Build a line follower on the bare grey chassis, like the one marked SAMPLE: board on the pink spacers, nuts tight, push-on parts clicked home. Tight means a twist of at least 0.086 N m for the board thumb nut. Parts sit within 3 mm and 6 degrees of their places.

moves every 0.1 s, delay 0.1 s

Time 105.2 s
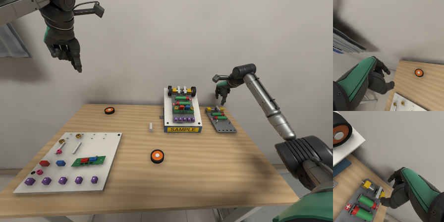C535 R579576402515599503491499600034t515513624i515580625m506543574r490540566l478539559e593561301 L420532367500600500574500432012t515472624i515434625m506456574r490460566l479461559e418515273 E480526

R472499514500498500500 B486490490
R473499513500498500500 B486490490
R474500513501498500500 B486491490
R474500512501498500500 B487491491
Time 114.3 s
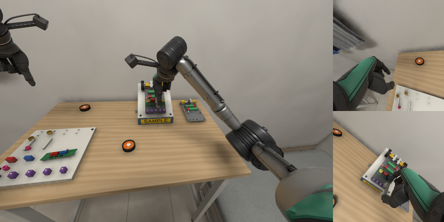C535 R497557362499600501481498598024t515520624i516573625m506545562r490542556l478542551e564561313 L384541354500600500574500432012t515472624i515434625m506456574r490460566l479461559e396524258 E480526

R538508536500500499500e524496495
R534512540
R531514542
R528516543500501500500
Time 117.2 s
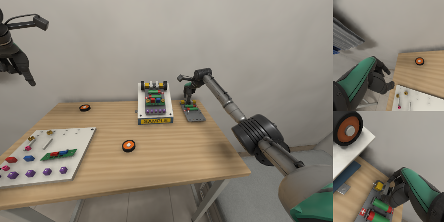C535 R537587418501600502484498599024t517520624i516573625m506545562r490543556l478542551e567556314 L384541354500600500574500432012t515472624i515434625m506456574r490460566l479461559e396524258 E480526

R500506500
R501505500
hold
hold
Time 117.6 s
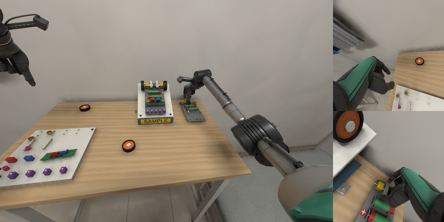C535 R538588418501600501484499599024t517520624i516573625m506545562r490543556l478542551e567557314 L384541354500600500574500432012t515472624i515434625m506456574r490460566l479461559e396524258 E480526

hold
R500503500500500499500
R500507499
R501509499
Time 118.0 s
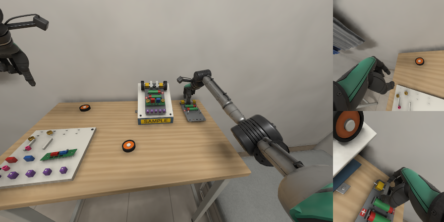C535 R538589418501600502484499599024t517520624i516573625m506545562r490543556l478542551e567557315 L384541354500600500574500432012t515472624i515434625m506456574r490460566l479461559e396524258 E480526

R501512500
R501512500
hold
R501507500
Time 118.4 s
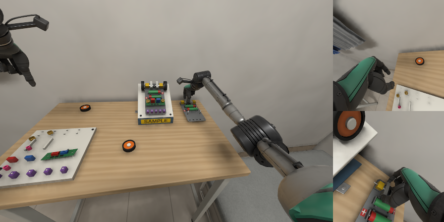C535 R538589419501600502484498599024t517520624i516573625m506545562r490543556l478542551e567557315 L384541354500600500574500432012t515472624i515434625m506456574r490460566l479461559e396524258 E480526

R501503500
R500499500
R500496500
R500496500
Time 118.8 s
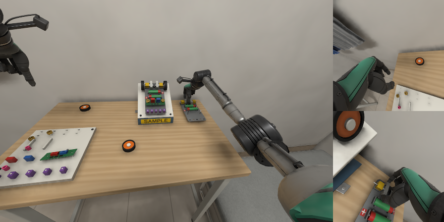C535 R538589418502600501484499599024t517520624i516573625m506545562r490543556l478542551e567557314 L384542354500600500574500432012t515472624i515434625m506456574r490460566l479461559e396524258 E480526

hold
hold
hold
hold
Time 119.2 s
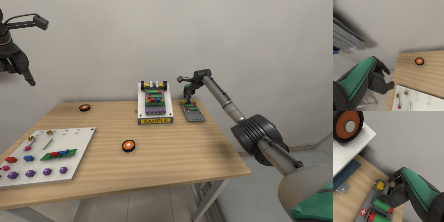C535 R538588418502600501484499599024t517520624i516572625m506545562r490543556l478542551e567557314 L384541354500600500574500432012t515472624i515434625m506456574r490460566l479461559e396524258 E480526

R500500499
R500501499t501521495i501479494
R500501499t500507499i500493499
Rt500499500i501500500
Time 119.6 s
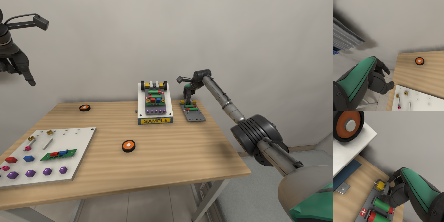C535 R538589418502600501484499599024t517520624i515573625m506545562r490543556l478542551e567557314 L384541354500600500574500432012t515472624i515434625m506456574r490460566l479461559e396524258 E480526

Rt500499500i501501500
Rt500498500i501501500
Rt500498500i500502500
Rt500494500i500505500m500500502r500499501l500499501
Rt500496500i500506500m500499506r500500503l501498504
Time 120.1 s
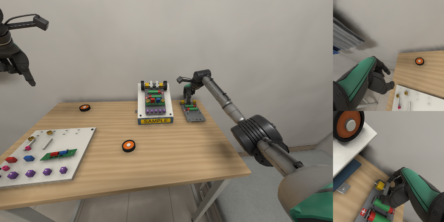C535 R538589418502600501484499599029t516517624i516576625m506545562r490543556l478542551e567557314 L384541354500600500574500432012t515472624i515434625m506456574r490460566l479461559e396524258 E480526

Rt499497500i499503500m500499508r500498506l500499503
Rm500499507r500499503l501498505
R500498499t498498500m500500506r501497504l500500503
R500486497r501498504l500500503
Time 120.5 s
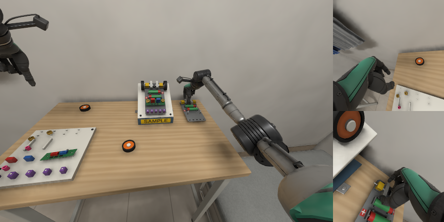C535 R537589418502600501484499599032t516515624i515580625m506543571r490541561l478540556e567557314 L384541354500600500574500432012t515472624i515434625m506456574r490460566l479461559e396524258 E480526

R499472493501499499500t498497500i500501500l500500502
R494466478502496496500t500499500r500501503l501499503e518498497
R489470462502492493500t500499500l501499502
R486479451503490491500
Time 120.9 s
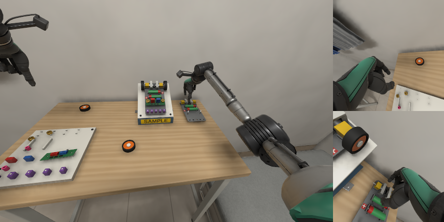C535 R536578412506600504480498598035t514513624i515581625m506544574r491540565l478539559e571556314 L384542354500600500574500432012t515472624i515434625m506456574r490460566l479461559e396524258 E480526

R484487446503489491500i500501500
R483491445502489490500
R483492445502489490500t500498500i500502500
R480493445502489490500
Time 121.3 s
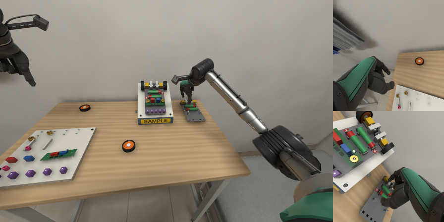C535 R530572390518598511465496594035t514512624i515581625m506544574r490540566l479539560e583560308 L384542354500600500574500432012t515472624i515434625m506456574r490460566l479461559e396524258 E480526

R477494446502489490500i500502500
R473495448503488490500t501499500
R469498450503488490500t501498500
R464500453504488490500i500501500e488502506
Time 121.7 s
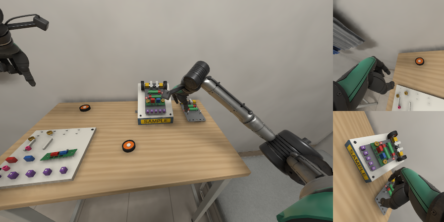C535 R520570368530593521450497586038t515511624i515583625m506544574r490540566l479539560e587562305 L384542354500600500574500432012t515472624i515434625m506456574r490460566l479461559e396524258 E480526

R459502456506488491500i500502500e481502509
R456504460507488492500
R454506464507489492500t500499500
R452507468507489492500
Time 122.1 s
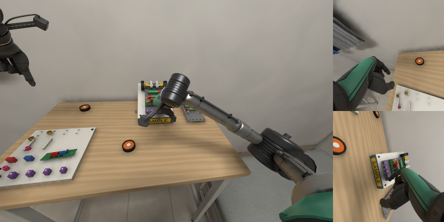C535 R506570353536587533437497578040t515509624i515585625m506544574r490540566l479539560e580563308 L384541354500600500574500432012t515472624i515434625m506456574r490460566l479461559e396524258 E480526

R450508471507489493500t500498500i500501500
R450510473507489493500
R451511473507489493500t500498500i500502500
R452516474507489493500
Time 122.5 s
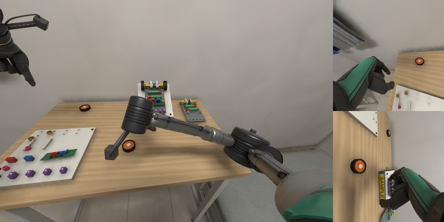C535 R483574340540577550424497565043t515507624i515586625m506544574r490540566l479539560e563566311 L384541354500600500574500432012t515472624i515434625m506456574r490460566l479461559e396524258 E480526

R457522476507489493500e465502499
R471528484504493496500e480505497
R485529492
R495520497
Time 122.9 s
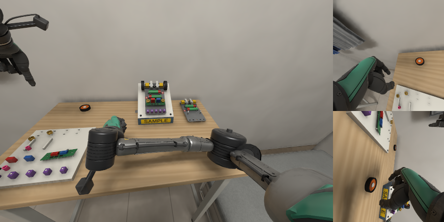C535 R467584332540570560417500556044t515507624i515587625m506544574r490540566l479539560e549567311 L384542354500600500574500432012t515472624i515434625m506456574r490460566l479461559e396524258 E480526

R499507499
R501501500500500500500
R501500500
R501501500
R501506500
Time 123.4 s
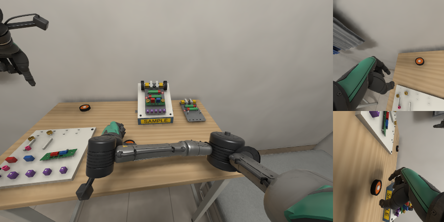C535 R466587332539570560417500555044t515507624i515587625m506544574r490540566l479539560e548569310 L384541354500600500574500432012t515472624i515434625m506456574r490460566l479461559e396524258 E480526

R501512499
R501515499499499500500
R501514499
R500512499
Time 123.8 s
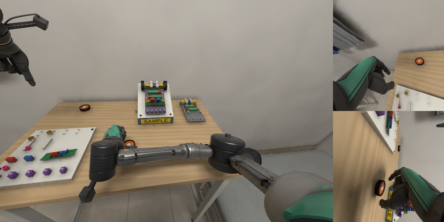C535 R467592331539570560416500555044t515507624i515587625m506544574r490540566l479539560e549571309 L384541354500600500574500432012t515472624i515434625m506456574r490460566l479461559e396524258 E480526

R500510499
R500506500
hold
hold
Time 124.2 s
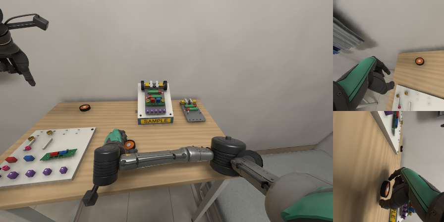C535 R467596331539570559416500555044t515507624i515587625m506544574r490540566l479539560e550573308 L384541354500600500574500432012t515472624i515434625m506456574r490460566l479461559e396524258 E480526

Rt499503500i500496500
Rt499506500i500494500
Rt500505500i500494500
Rt500505500i500494500
Ri500495500
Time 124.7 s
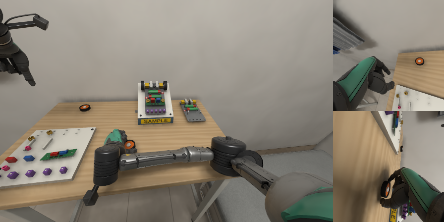C535 R467596331539570559416500555037t515511624i515582625m506544574r490540566l479539560e550573308 L384541354500600500574500432012t515472624i515434625m506456574r490460566l479461559e396524258 E480526

Rt500503500i500495500
Rt500503500i500495500
hold
Rt501513499i501488499m500500498r500500498l500500498
Rt502522497i503479496m500500497r500500497
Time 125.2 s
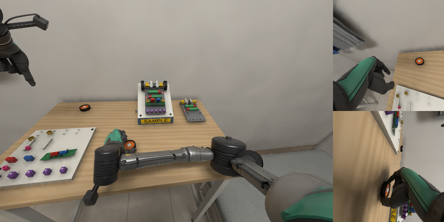C535 R467596331539570559416500555032t514513624i515577625m506544574r490540566l479539560e550573308 L384541354500600500574500432012t515472624i515434625m506456574r490460566l479461559e396524258 E480526

Rt502525495i503477494m500500497l501500497
Rt502527494i503475493m500500497r500500497
Rm500500497r500500497l501501498
Rm500500497l500500498
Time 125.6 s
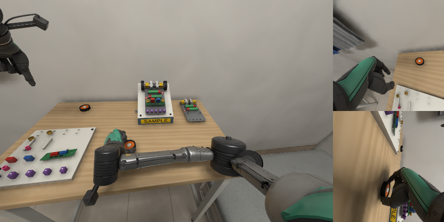C535 R467596331539570559416500555029t515515624i515575625m506544570r491540563l479539557e550573308 L384541354500600500574500432012t515472624i515434625m506456574r490460566l479461559e396524258 E480526

Rm500500497r499500497l500500498
R500498499
R500489499m500500497r500501497l500501498
R500477500
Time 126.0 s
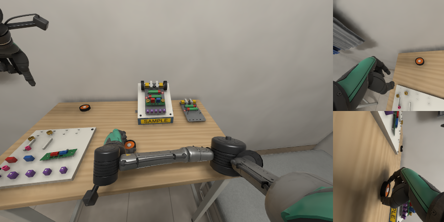C535 R467595331539570559416500555029t515515624i515575625m506544566r490540559l479540554e550573308 L384541354500600500574500432012t515472624i515434625m506456574r490460566l479461559e396524258 E480526

R500466500e493486507
R500460500m500501498r499501498l500501498e491483508
R500462500
R502471501
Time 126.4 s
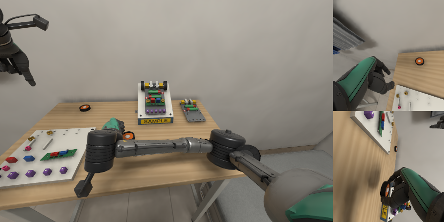C535 R467583331539570559416500555029t515515624i515575625m506544564r490541557l479541552e548568311 L384541354500600500574500432012t515472624i515434625m506456574r490460566l479461559e396524258 E480526

R515483508r500502499
R530492517
R543498523
R549498526
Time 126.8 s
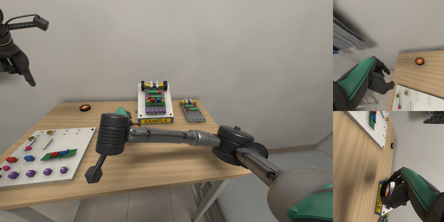C535 R475575336539570560416500554030t515515624i515575625m506545563r490543556l478541551e553565313 L384542354500600500574500432012t515472624i515434625m506456574r490460566l479461559e396524258 E480526

R551498525e558491493
R552497524t502526494i503476494e558487489
R553497523e558486484
R554497522e557484478
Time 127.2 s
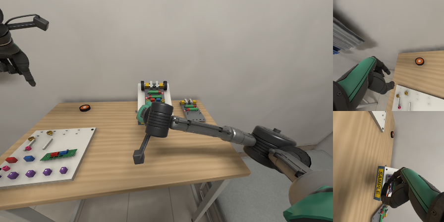C535 R497574346539570560416500555026t515518624i515573625m506545563r490543556l478541551e577562310 L384542354500600500574500432012t515472624i515434625m506456574r490460566l479461559e396524258 E480526

R554498520t501522495i502479495e555479473
R555497518t501514497i501486497m500501499
R555497516500501500500t501512498i501488498
R555497515
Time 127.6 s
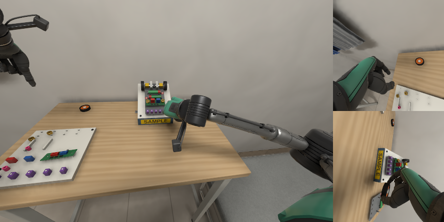C535 R520573355539570560416500555027t515517624i515573625m506545562r490543556l478541551e600554299 L384542354500600500574500432012t515472624i515434625m506456574r490460566l479461559e396524258 E480526

R556497514
R556497513
R551497511
R542498508t501515498i502485497
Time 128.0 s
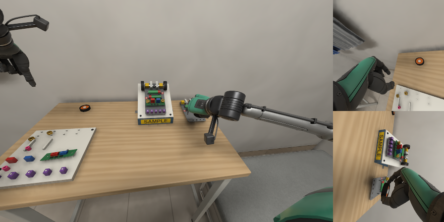C535 R543572360539570559417500555028t515517624i515574625m506546562r490543556l478541551e617537281 L384542354500600500574500432012t515472624i515434625m506456574r490460566l479461559e396524258 E480526

R524499504t501518497i502483496
Rt501520496i502481495
R501500500t502522495i503478494
Rt502525495i503476494
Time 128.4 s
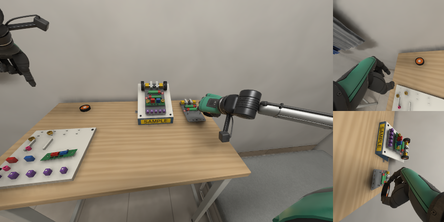C535 R551572362539570559417500555027t515517624i515573625m506546562r490543556l478541551e621527272 L384542354500600500574500432012t515472624i515434625m506456574r490460566l479461559e396524258 E480526

Rt502526494i503476493
R499499500
R498500500t501518496i502483496 B500499499
R496500500500499500500t501512498i502489498 B500499498
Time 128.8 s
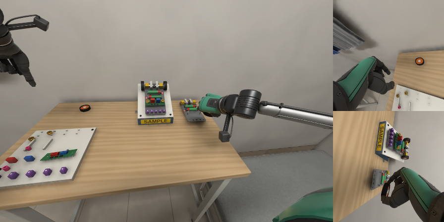C535 R551572362539570559417500555027t515518624i515573625m506546562r490543556l478541551e621528272 L384542354500600500574500432012t515472624i515434625m506456574r490460566l479461559e396524258 E480526

R494500500 B500498497
R491500500500499500500i501489498 B500497495
R489500499500499500500 B501495493
R488500499500498500500 B501494492
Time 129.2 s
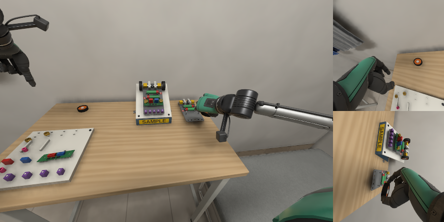C535 R548572362538571560416500554028t515517624i515573625m506546562r490543556l478541551e620529274 L384542354500600500574500432012t515472624i515434625m506456574r490460566l479461559e395524257 E480526

R485500500500498500500 B501493491
R483499500500498500500 B501493489
R480499499501497500500 B501492488
R478499498501497500500 B501491486
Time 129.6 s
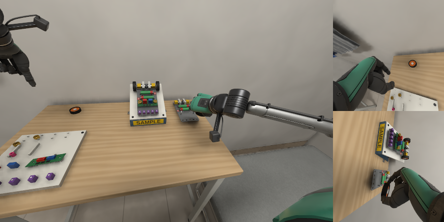C535 R541572362537570561414500552028t515517624i515573625m506546562r490543556l478541551e618535279 L384542354500600500574500432012t515472624i515434625m506456574r490460566l479461559e395524257 E480526

R476500498500497500500 B501490485
R475500498500497500500 B501489484
R472500497500496500500 B501488483
R471500496500496500500e483517520 B501487482
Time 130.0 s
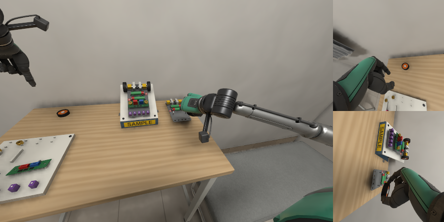C535 R531572361534570563412500548028t515517624i515573625m506546562r490543556l478541551e613542286 L384542354500600500574500432012t515472624i515434625m506456574r490460566l479461559e395524257 E480526

R469500496500496500500e481516521 B502487481
R468499496500496500500 B502486479
R466499495500496500500 B502486478
R465500494500496501500 B501485478
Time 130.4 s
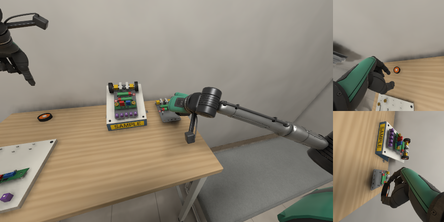C535 R518571359530570564409500542028t515517624i515573625m506546562r490543556l478541551e605549295 L384541354500600500574500432012t515472624i515434625m506456574r490460566l479461559e395524256 E480526

R464499492500495501500 B501484478
R463499491500495500500 B501484477
R463499491501495500500 B502484476
R462500491501495500500 B502483475
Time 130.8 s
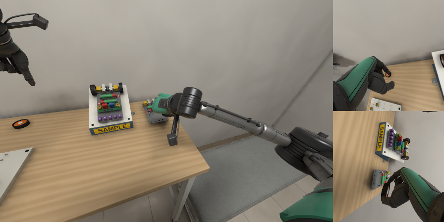C535 R502571356526570566407500536028t515517624i515573625m506546562r490543556l478541551e592556303 L384541354500600500574500432012t515472624i515434625m506456574r490460566l479461559e394524256 E480526

R461500491500495500500 B502483475
R461500489500495500500 B502483475
R461499487500495500500 B502483475
R461499487500495501500 B502482474
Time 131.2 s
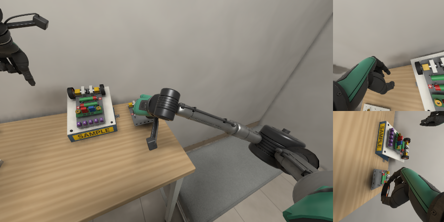C535 R485572352521570568404500529028t515517624i515573625m506546562r490543556l478541551e578561309 L384541354500600500574500432012t515472624i515434625m506456574r490460566l479461559e394524256 E480526

R461499487500495501500 B501482474
R462500486500495500500 B501482475
R463499485500495500500e468499506 B502483475
R463499484500495500500 B502483475
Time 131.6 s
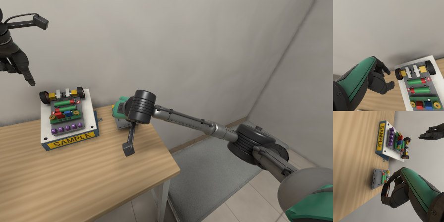C535 R469572347516570569403500523028t515517624i515573625m506546562r490543556l478541551e564563312 L384541354500600500574500432012t515472624i515434625m506456574r490460566l479461559e394524256 E480526

R463500484501494501500 B502483475
R464500483501494501500 B502483475
R466499483500495500500 B502484476
R467499484500496500500 B501484477
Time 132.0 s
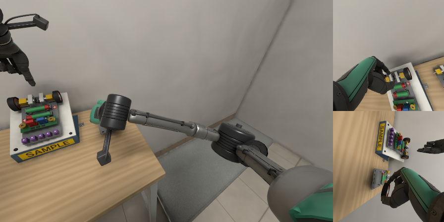C535 R455572341511570570401500516028t515517624i515573625m506546562r490543556l478541551e552563313 L384541354500600500574500432012t515472624i515434625m506456574r490460566l479461559e396524258 E480526

R467499483500495501500 B501485477
R469499483500495501500 B502485478
R471499483500496500500 B502486479
R472500484500496500500 B501486480
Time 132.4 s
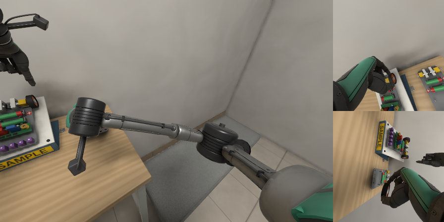C535 R441571335507570571400500510028t515517624i515573625m506546562r490543556l478541551e540563313 L384541354500600500574500432012t515472624i515434625m506456574r490460566l479461559e396524258 E480526

R474500484500496500500 B501487481
R476499484500496501500e480494496 B501487482
R477499485500496501500 B501488483
R479499487500497500500 B501489484
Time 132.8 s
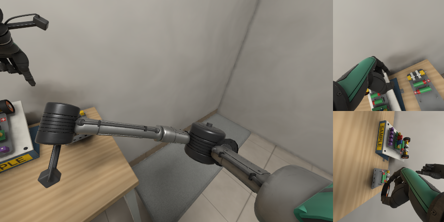C535 R428572327503570571400500504028t515517624i515573625m506546562r490543556l478541551e529561310 L384541354500600500574500432012t515472624i515434625m506456574r490460566l479461559e395524257 E480526

R481499487500497500500 B502491485
R482500488500497500500 B501491487
R484500489500497501500 B501492488
R486499490 B501493489
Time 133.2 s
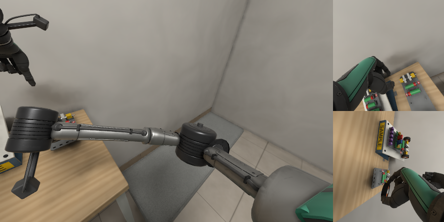C535 R421572323500571571400500500028t515517624i515573625m506546562r490543556l478541551e523560308 L384542354500600500574500432012t515472624i515434625m506456574r490460566l479461559e396524258 E480526

R489499491500498500500 B501494491
R490500492 B500494493
R492500494500499500500 B500496494
R494499495 B501497495
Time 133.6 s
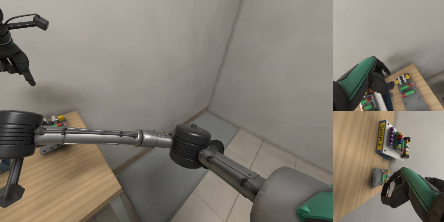C535 R416572319498571571400500497028t515517624i515573625m506546562r490543556l478541551e519559306 L384541354500600500574500432012t515472624i515434625m506456574r490460566l479461559e396524258 E480526

R496499496500499500500 B501498496
R498500498
R499500500
hold
